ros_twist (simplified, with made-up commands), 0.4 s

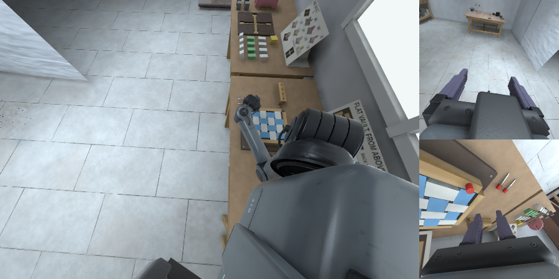R 195 -646 140, -3 -65 -76, 94 -27 20, 32. L 566 425 578, 88 31 -35, 32 -95 -2, 94. Base. Head -62 69. Camera 186 -49 875, 17 -32 -93, -88 -47 0

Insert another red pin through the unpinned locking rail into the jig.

right_twist: {linear: {x: 0.042, y: -0.087, z: -0.009}, angular: {x: 0.91, y: -0.65, z: -0.65}}
right_gripper: {position: 0.032}
left_twist: {linear: {x: 0.000, y: 0.000, z: 0.000}, angular: {x: 0.00, y: 0.00, z: 0.00}}
left_gripper: {position: 0.094}
cmd_vel: {linear: {x: 0.000, y: 0.000}, angular: {z: 0.000}}
head: {pan: 0.00, tilt: 0.00}
